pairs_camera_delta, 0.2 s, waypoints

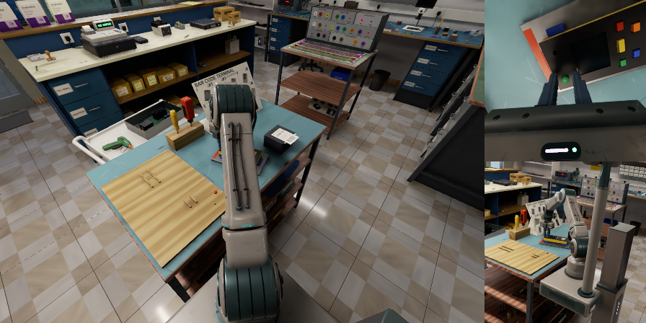R -90 -69 974, 0 71 71, 78 44 -44, 23. Base. Camera 703, 0 -71 -70

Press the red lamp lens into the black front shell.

position x=+0 y=-3 z=-3 | base forward=+0 left=+0 turn_left=+0.0
